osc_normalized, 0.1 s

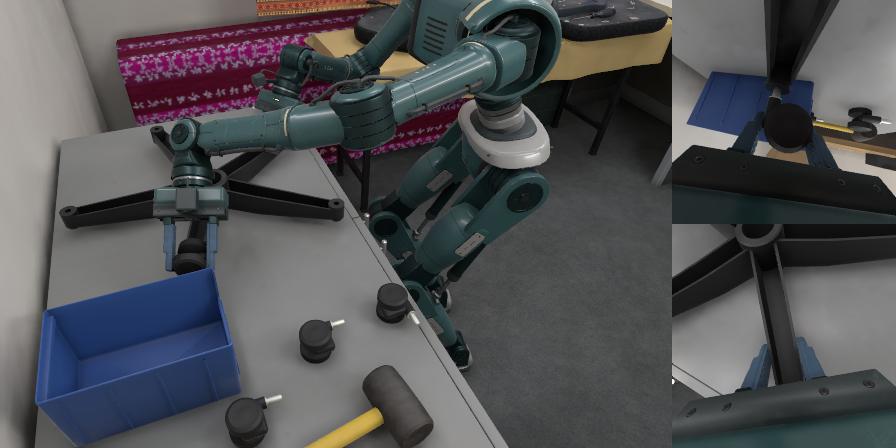R 485 21 824, 37 46 -80, 78 -63 0, 35. L 594 452 881, 4 79 -61, -100 2 -3, 52. Base. Camera 409 1008 1436, -6 -75 -66, -100 9 0

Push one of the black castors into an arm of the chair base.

[0.000, 0.000, 0.000, 0.000, 0.000, 0.000, 1.00, 0.000, -0.002, -0.032, 0.000, 0.000, 0.000, 0.23, 0.000, 0.000, 0.000]
